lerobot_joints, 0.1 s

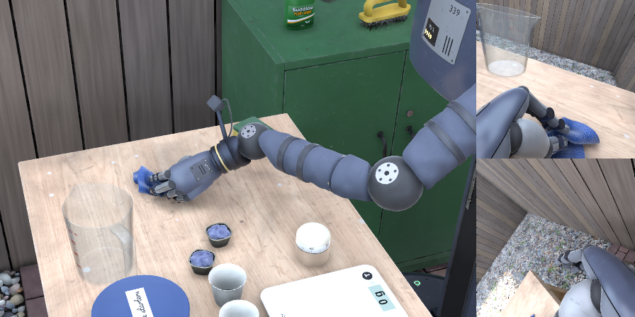R joints -17 56 60 131 -104 79 -77, 427 -417 1233, 67 67 -33, 57 -74 -36, 96, tips 15 -12 123, 21 106 124, 4 106 125, -13 107 122, -28 104 102. L joints 53 7 -78 70 -9 -54 138, 680 -80 901, 49 -59 -64, -81 -58 -9, 0, tips 14 -36 125, 26 -49 125, 6 -54 125, -10 -43 56, -22 -42 51. Torso joints 752. Camera 944 1170 1893, -27 -76 -59, -95 32 1
{"right_j1.pos": -16.8, "right_j2.pos": 56.1, "right_j3.pos": 59.7, "right_j4.pos": 131.3, "right_j5.pos": -103.6, "right_j6.pos": 78.5, "right_j7.pos": -76.7, "right_grip.pos": 100, "right_thumb_x.pos": 14.9, "right_thumb_y.pos": -12.0, "right_thumb_z.pos": 123.1, "right_index_x.pos": 21.1, "right_index_y.pos": 105.6, "right_index_z.pos": 124.2, "right_middle_x.pos": 3.9, "right_middle_y.pos": 106.3, "right_middle_z.pos": 125.3, "right_ring_x.pos": -12.5, "right_ring_y.pos": 106.7, "right_ring_z.pos": 121.6, "right_little_x.pos": -28.1, "right_little_y.pos": 104.4, "right_little_z.pos": 102.2, "left_j1.pos": 52.6, "left_j2.pos": 6.8, "left_j3.pos": -78.4, "left_j4.pos": 69.9, "left_j5.pos": -8.6, "left_j6.pos": -54.5, "left_j7.pos": 138.0, "left_grip.pos": 0, "left_thumb_x.pos": 14.1, "left_thumb_y.pos": -36.5, "left_thumb_z.pos": 125.5, "left_index_x.pos": 25.6, "left_index_y.pos": -48.6, "left_index_z.pos": 125.2, "left_middle_x.pos": 6.0, "left_middle_y.pos": -54.2, "left_middle_z.pos": 125.2, "left_ring_x.pos": -10.1, "left_ring_y.pos": -43.2, "left_ring_z.pos": 55.9, "left_little_x.pos": -21.9, "left_little_y.pos": -41.9, "left_little_z.pos": 51.1, "t1.pos": 752.1}

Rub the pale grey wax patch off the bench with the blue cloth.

{"right_j1.pos": -16.8, "right_j2.pos": 56.2, "right_j3.pos": 59.5, "right_j4.pos": 131.2, "right_j5.pos": -103.7, "right_j6.pos": 78.4, "right_j7.pos": -76.7, "right_grip.pos": 100, "right_thumb_x.pos": 14.9, "right_thumb_y.pos": -12.0, "right_thumb_z.pos": 123.1, "right_index_x.pos": 21.1, "right_index_y.pos": 105.6, "right_index_z.pos": 124.3, "right_middle_x.pos": 3.9, "right_middle_y.pos": 106.3, "right_middle_z.pos": 125.3, "right_ring_x.pos": -12.6, "right_ring_y.pos": 106.7, "right_ring_z.pos": 121.6, "right_little_x.pos": -28.1, "right_little_y.pos": 104.3, "right_little_z.pos": 102.2, "left_j1.pos": 50.1, "left_j2.pos": 4.9, "left_j3.pos": -79.8, "left_j4.pos": 74.6, "left_j5.pos": -11.1, "left_j6.pos": -60.8, "left_j7.pos": 139.3, "left_grip.pos": 0, "left_thumb_x.pos": 16.5, "left_thumb_y.pos": -56.0, "left_thumb_z.pos": 118.7, "left_index_x.pos": 21.4, "left_index_y.pos": -39.5, "left_index_z.pos": 121.8, "left_middle_x.pos": 5.7, "left_middle_y.pos": -47.7, "left_middle_z.pos": 121.9, "left_ring_x.pos": -10.2, "left_ring_y.pos": -43.5, "left_ring_z.pos": 55.7, "left_little_x.pos": -21.5, "left_little_y.pos": -41.9, "left_little_z.pos": 51.2, "t1.pos": 752.5}
